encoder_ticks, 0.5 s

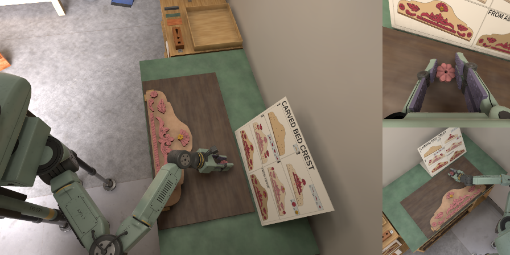R joints 54 93 -90 117 -134 58 50, 854 74 39, 78 17 -60, 35 -91 20, 34. Torso joints 577. Base. Camera 687 -245 1004, 2 44 -90, 100 2 3
2665,3110,1020,3377,529,2707,2621,34,577,0,0,2048

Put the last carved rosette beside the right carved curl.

2688,3177,1088,3488,553,2938,2817,0,578,0,0,2048
